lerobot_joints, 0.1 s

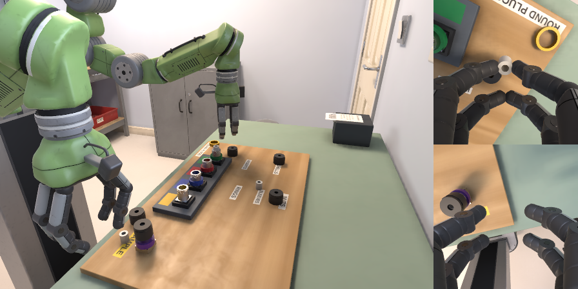R joints 12 -34 96 49 123 144 -145, 444 -272 108, 0 0 -100, -24 -97 0, 40, tips 18 -28 147, 18 28 147, -18 28 147, -18 -28 146. L joints 3 -20 78 54 58 -145 -12, 485 221 80, 0 0 -100, -41 91 0, 11, tips 18 12 147, 18 -14 147, -18 -6 144, -18 7 144. Torso joints 734. Base. Camera 729 -501 374, -33 85 -40, 94 35 -2
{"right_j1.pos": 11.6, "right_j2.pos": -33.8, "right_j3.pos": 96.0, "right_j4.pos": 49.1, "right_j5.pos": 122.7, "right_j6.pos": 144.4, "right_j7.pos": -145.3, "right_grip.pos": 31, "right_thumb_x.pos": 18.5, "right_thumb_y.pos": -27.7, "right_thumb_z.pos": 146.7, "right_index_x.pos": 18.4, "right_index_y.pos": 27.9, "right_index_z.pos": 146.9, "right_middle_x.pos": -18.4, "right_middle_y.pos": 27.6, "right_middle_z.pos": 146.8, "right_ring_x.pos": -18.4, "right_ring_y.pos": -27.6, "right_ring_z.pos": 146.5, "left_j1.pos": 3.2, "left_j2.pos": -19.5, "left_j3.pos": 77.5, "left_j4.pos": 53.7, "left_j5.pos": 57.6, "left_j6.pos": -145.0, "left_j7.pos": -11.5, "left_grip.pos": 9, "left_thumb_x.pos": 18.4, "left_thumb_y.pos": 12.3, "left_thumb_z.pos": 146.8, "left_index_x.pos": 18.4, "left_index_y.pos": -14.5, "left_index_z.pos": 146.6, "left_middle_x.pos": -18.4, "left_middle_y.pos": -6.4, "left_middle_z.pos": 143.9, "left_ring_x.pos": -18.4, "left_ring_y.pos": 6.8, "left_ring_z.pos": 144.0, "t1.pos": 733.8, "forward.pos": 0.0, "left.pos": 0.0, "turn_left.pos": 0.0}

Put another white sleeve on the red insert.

{"right_j1.pos": 11.6, "right_j2.pos": -33.8, "right_j3.pos": 95.9, "right_j4.pos": 49.0, "right_j5.pos": 122.7, "right_j6.pos": 144.4, "right_j7.pos": -145.3, "right_grip.pos": 31, "right_thumb_x.pos": 18.5, "right_thumb_y.pos": -27.8, "right_thumb_z.pos": 146.7, "right_index_x.pos": 18.4, "right_index_y.pos": 27.7, "right_index_z.pos": 146.9, "right_middle_x.pos": -18.4, "right_middle_y.pos": 27.9, "right_middle_z.pos": 146.9, "right_ring_x.pos": -18.4, "right_ring_y.pos": -28.0, "right_ring_z.pos": 146.5, "left_j1.pos": -3.7, "left_j2.pos": -18.8, "left_j3.pos": 83.0, "left_j4.pos": 48.1, "left_j5.pos": 59.2, "left_j6.pos": -146.8, "left_j7.pos": -3.2, "left_grip.pos": 0, "left_thumb_x.pos": 18.4, "left_thumb_y.pos": 7.3, "left_thumb_z.pos": 144.8, "left_index_x.pos": 18.4, "left_index_y.pos": -6.4, "left_index_z.pos": 143.5, "left_middle_x.pos": -18.4, "left_middle_y.pos": -7.4, "left_middle_z.pos": 143.9, "left_ring_x.pos": -18.4, "left_ring_y.pos": 7.5, "left_ring_z.pos": 143.9, "t1.pos": 733.8, "forward.pos": 0.1, "left.pos": 0.1, "turn_left.pos": 0.0}
